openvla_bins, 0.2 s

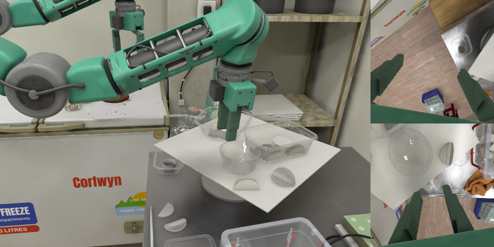R 92 24 676, -5 86 51, 28 51 -81, 38. L -184 -219 980, -1 90 43, 76 29 -58, 104. Base. Camera 1424, 1 -90 -43

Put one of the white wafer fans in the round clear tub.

147 150 122 132 152 141 93 128 128 128 128 128 128 255 128 128 128
